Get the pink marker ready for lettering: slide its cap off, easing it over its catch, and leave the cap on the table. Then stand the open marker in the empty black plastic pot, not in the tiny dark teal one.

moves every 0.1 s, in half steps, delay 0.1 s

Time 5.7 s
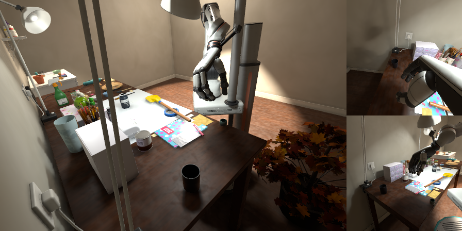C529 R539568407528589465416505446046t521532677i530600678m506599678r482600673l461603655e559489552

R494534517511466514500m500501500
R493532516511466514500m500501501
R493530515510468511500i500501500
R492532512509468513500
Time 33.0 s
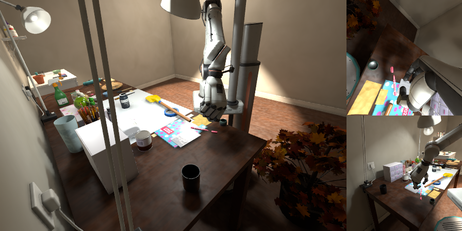C529 R529601423456585528522541411009t524543654i525585656m509561605r486557593l470556584e556487525

R498502499491522509500t501505499i501498499m500500499r500500499l500500499
R498502499491522509500t500501500i499501501m500500501r500500501l500500501
R500504500491522511500t500503500i500498500m500499500r500500499l500500499
R499506502491522511500t500499502i499503502m500500502r500500501l500500501
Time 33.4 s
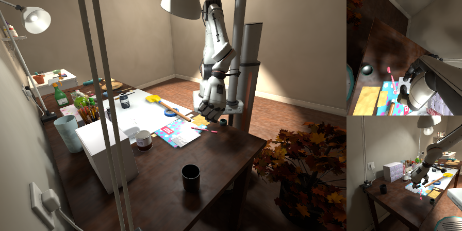C529 R528601422455584531503536407002t525548653i526583655m509562604r486557593l470556584e556487525

R497506501491522509500t500500501
R497508501490522508500r500500501
R497510501489522510500
R498512504489522510500
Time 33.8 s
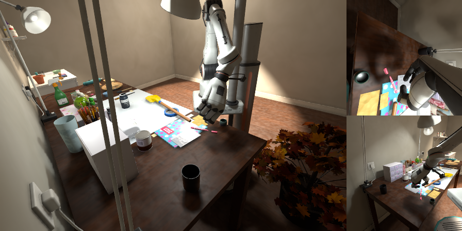C529 R528603422455583532482527405004t525548655i525585657m509562605r486557594l469556584e557487522

R499514502489520510500
R498518504489520510500
R498520504489520510500
R497522503489520510500
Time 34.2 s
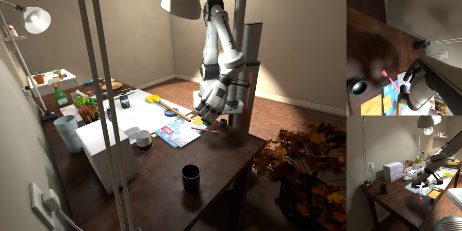C529 R528606422454583533468519407004t525548655i525585657m509562605r486557594l469556584e558488519

R498526504489520510500
R498532505489520510500
R498534505491516509500
R498532504495510506500
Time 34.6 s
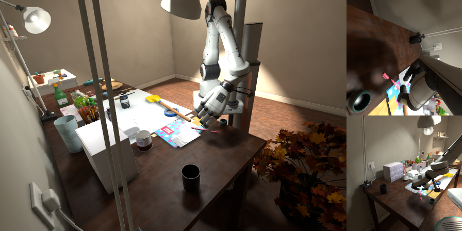C529 R527613423453582533451507413004t525548655i525585657m509562605r486557594l469556584e560490511

R499526502497504503500
R499514502
R499504502
R499500502500500500500
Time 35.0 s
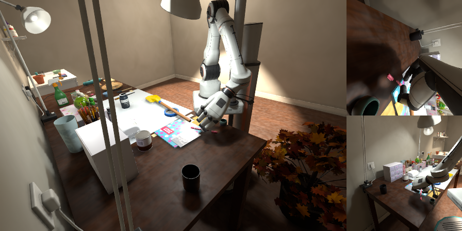C529 R527618423453582533448504415004t525548655i525585657m509562605r486557594l469556585e560490507

hold
hold
R501508503
R501518503
R500522504
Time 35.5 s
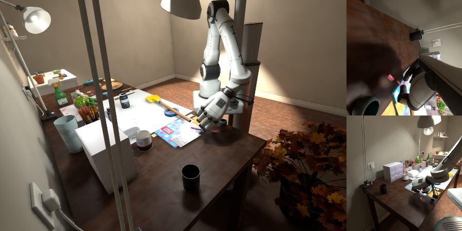C529 R527619423453582533448504415004t525548655i525585657m509562605r486557594l469556584e560491506

R498520504
R499516502
R499512502
hold
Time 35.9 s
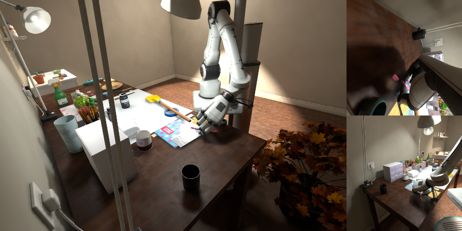C529 R527623423453582533448505415004t525548655i525585657m509562605r486557594l469556584e561492503

hold
hold
Rt500506500i501495500
hold
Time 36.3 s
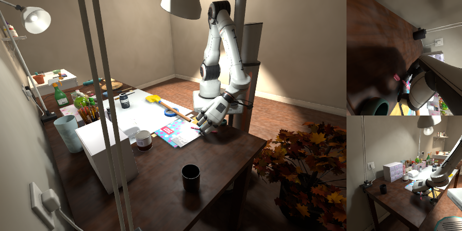C529 R527624423453582533448504415004t525548655i525585657m509562605r486557594l469556584e561492503

Ri501495500
Rt500503500i500495500
Rt500503500i500495500
Rt500499499i500499499
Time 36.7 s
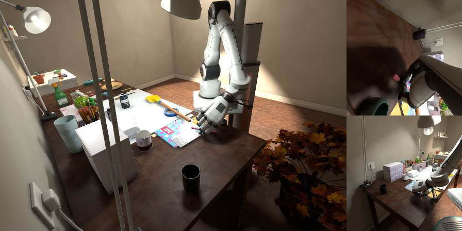C529 R527624423453582533448504415000t524553655i526580657m509562605r486557594l469556584e561492503

Rt500501498i500498498m500500498r500500498l501500499
Rt501505498i501495497m500499495r500500496l501501496
Rt501505498r500500496
Rt500503499i500497499m500500495r500500496l501501496
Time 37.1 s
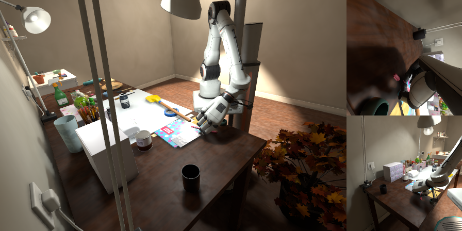C529 R527624423453582533448504415000t525555654i526577656m509561602r486557591l470556582e561492503

Ri500497499m500500495r500500496l501501497
Rr500500496l500501497
Rm500500496r500501496l500501497
R499494502t501503499m500500496r500501496l500501497
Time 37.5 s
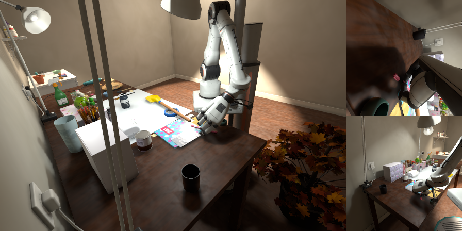C529 R527624423453582533448504415000t524555654i526577656m509561597r486557586l470558578e561492503

R501486503m500500496r500501496l500501497
R501474503m500501497l500501497
R499462502i501496498m500501497r499501497
R498450499t500504498m500502498r499502498l500501498
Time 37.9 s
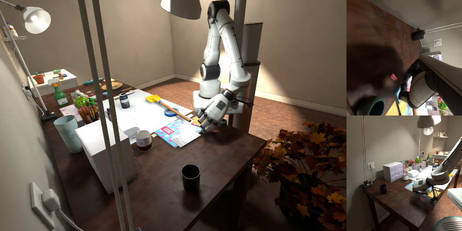C529 R527619423453582533448504414000t525555654i526577656m509562592r486558582l469559574e560491507

R496436494496502498500m500502498
R493436481490508498500r500502499
R485444465482516496500m500501499r500502499
R482456452476520494500t501505498i501495497
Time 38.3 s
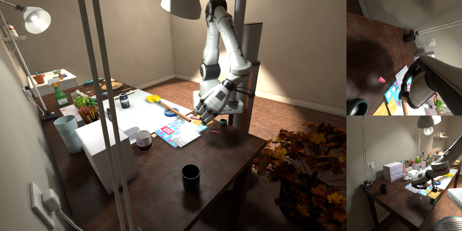C529 R527608420455584530445500416000t524555654i527576656m509564590r486560580l469560573e559489513

R479462444473522492500
R480468447473522492500
R480470447472522494500
R480472447472522494500
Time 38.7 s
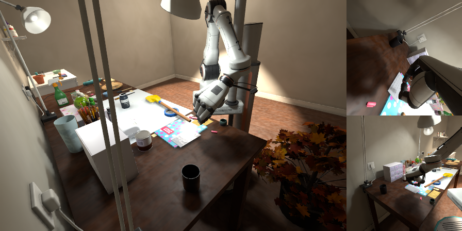C529 R523600408465592519431489428000t525555654i527576656m509564589r486561580l469560573e558489512

R480474447472522494500
R479476449472522494500
R481478450472520494500
R480478447473520492500
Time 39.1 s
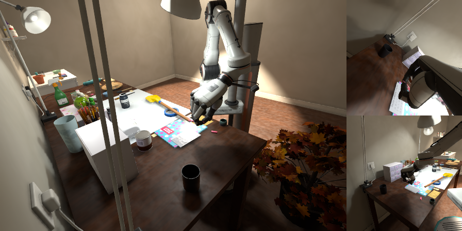C529 R519595394473596504418479446000t525555654i527576656m509564589r486561580l469560573e557491505

R480480447471522491500
R480480447471522491500
R479480449471522491500
R479482449473522492500
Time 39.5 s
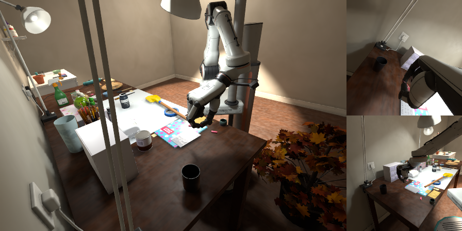C529 R515590381479597488409476465000t525555654i527576656m509564589r486561580l469560573e557493499

R481484450472522494500
R481484450472520494500
R482484452473520492500
R484486458475518493500
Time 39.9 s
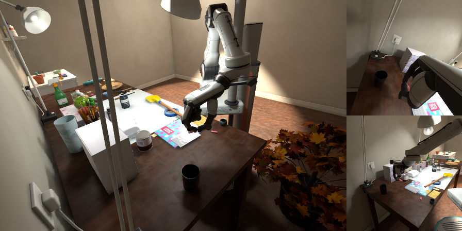C529 R511587369482594472404477485000t525555654i527576656m509564589r486561580l469560573e556496493

R485490465478516495500
R489490471483512494500
R491492476486510496500
R493494486490506498500
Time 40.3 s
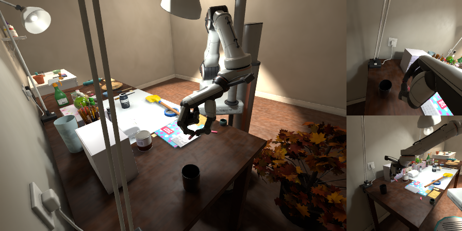C529 R508585361483591461402480498000t525555654i527576656m509564589r486561580l469560573e555498488

hold
hold
hold
hold
hold
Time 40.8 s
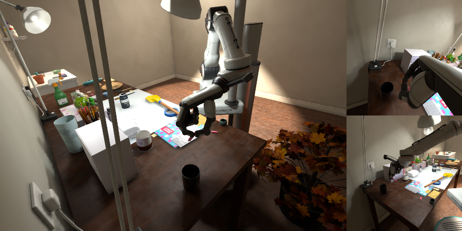C529 R508585360483590460402480499000t525555654i527576656m509564589r486561580l469560573e555499488

R498498495496504500500
R494496489490510498500
R493494481488512497500
R490492478486514496500
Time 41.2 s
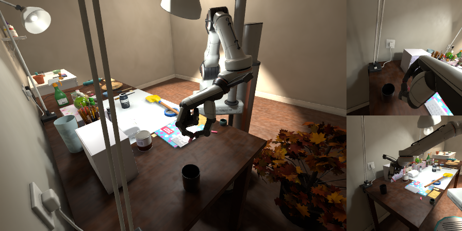C529 R507584358482588456402482504000t525555654i527576656m509564589r486561580l469560573e555499487

R489492475484518497500
R489490471481520498500
R488492468479520497500
R487492466477522496500
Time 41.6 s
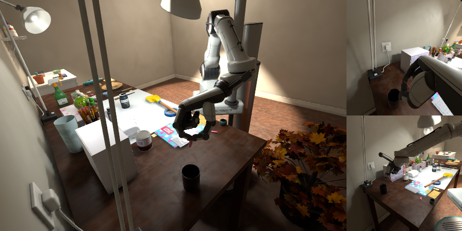C529 R505582352477583449403485519000t525555654i527576656m509564589r486561580l469560573e555503481

R486492467476522496500
R488494468476520496500
R488498468477520496500
R488506468477522496500
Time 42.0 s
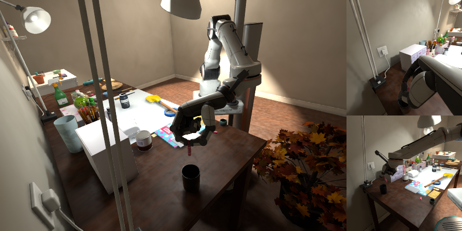C529 R501581344471574439407494537000t525555654i527576656m509564589r486561580l469560573e555508474

R491526472480518495500
R492548479484514497500
R495560491
R499564502496502500500
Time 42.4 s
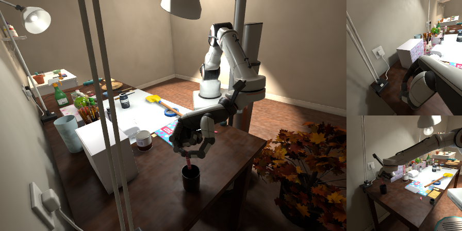C529 R499590337465567434413502549000t525555654i527576656m509564589r486561580l469560573e555518465

R500558504
R500550504500500500500
R500542504
R500534504
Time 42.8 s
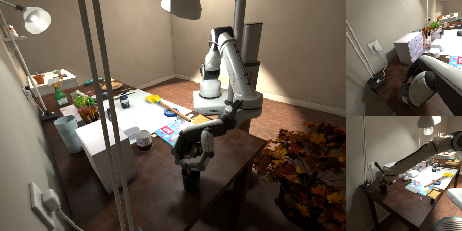C529 R499602338464566434413502549000t525555654i527576656m509564589r486561580l469560573e555521462

R501524503
R501518503
hold
hold
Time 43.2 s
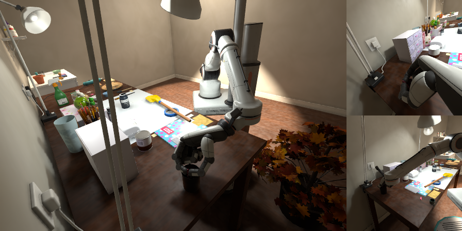C529 R499606338464566434413502549000t525555654i527576656m509564589r486561580l469560573e555522461

hold
R499498502
Rt501504499i500496499
Rt500501500i500499500
Rt500499500i500501500
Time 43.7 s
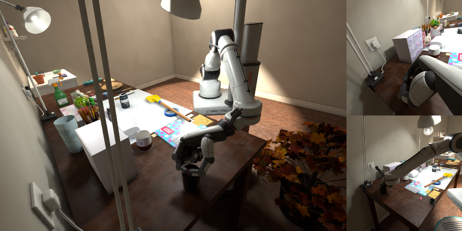C529 R499606338465566434413502549000t525555654i526576656m509564589r486561580l469560573e555522461

hold
Rt500498499i500502499
Rt500497500i500503500
Rt500495500i499504500
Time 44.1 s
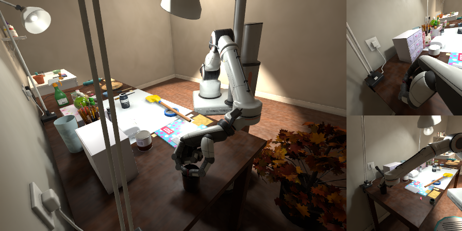C529 R499606338465566434413502549000t524554654i527578656m509564589r486561580l469560573e555522461

Rt500497500i499505500m500499505r500499502l501498503
Rt500498500m500499508r500495505l500498504
Ri500502500m500499508r500497508l501497508
Rt500500501m499501506r500499505l500499505
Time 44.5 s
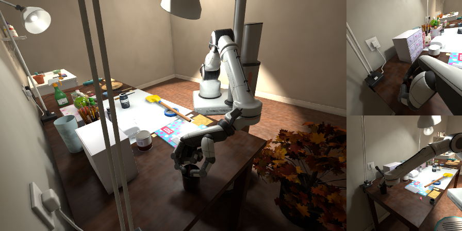C529 R499606338465566434413502549002t524550654i526583656m509563594r486559582l469558575e555522461

R502492505t500500501m499500503r500500504l500500504
R504484511t500497500i499503500m500500503r500500503l500500502
R506476516t500491500i498508500m500500503l501500502
R509470519t499486501i498513500m500500503r500500503l501500502
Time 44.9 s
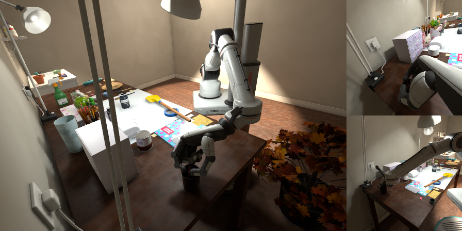C529 R500604339465566434413502549003t524549655i526584656m509563600r486557589l469557581e555521462

R513458525t499486502i498513500m500500503r500500503l501500502
R516450532r500500503
R518444537t500496499m500499502l500499501
R519440540i500501500m500499502l500499501
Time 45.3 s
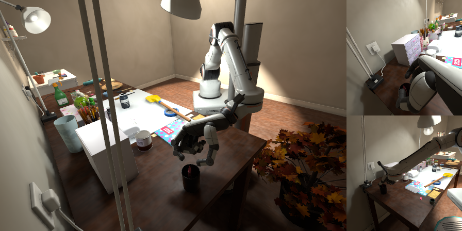C529 R503596344465566434413502549026t523534656i523599656m509563603r486557592l469557583e557514468

R518440537t500500499r500500501
R517444534l501499501
R514456528
R510466522
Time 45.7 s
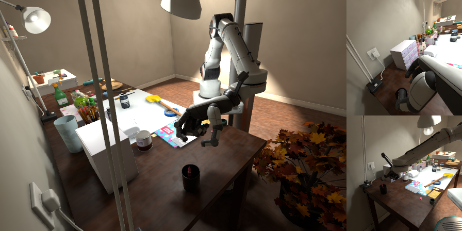C529 R507583352465566434413502549026t523533655i523600656m509562605r486557594l470555585e558505479

R505480513
R500492504
hold
hold
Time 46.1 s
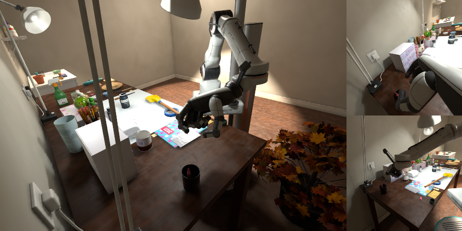C529 R508579354465566434413502549026t523533655i523600656m509562605r486557594l470555585e559503480

hold
hold
hold
hold
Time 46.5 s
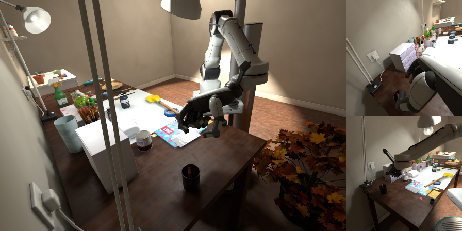C529 R508579354465566434413502549026t523533655i523600656m509562605r486557594l470555585e559503480

hold
hold
hold
hold
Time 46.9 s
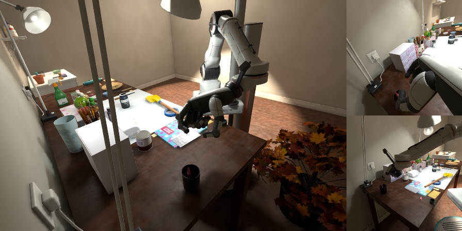C529 R508579354465566434413502549026t523533655i523600656m509562605r486557594l470555585e558503480

hold
hold
hold
hold
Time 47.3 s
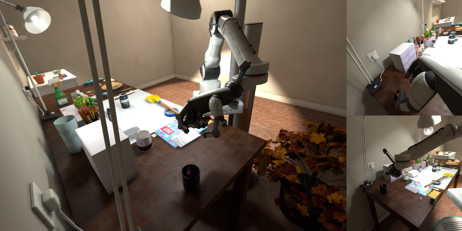C529 R508579354465566434413502549026t523533655i523600656m509562605r486557594l470555585e558503480

hold
hold
hold
hold
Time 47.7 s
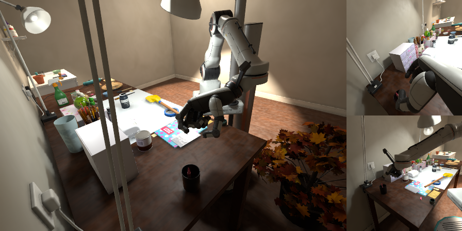C529 R508579354465566434413502549026t523533655i523600656m509562605r486557594l470555585e558503480

hold
hold
hold
hold
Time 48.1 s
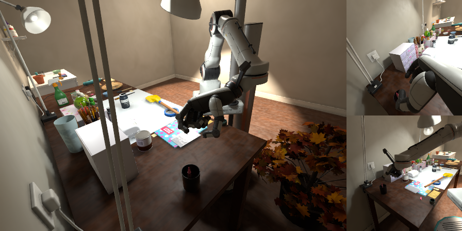C529 R508579354465566434413502549026t523533655i523600656m509562605r486557594l470555585e558503480

done
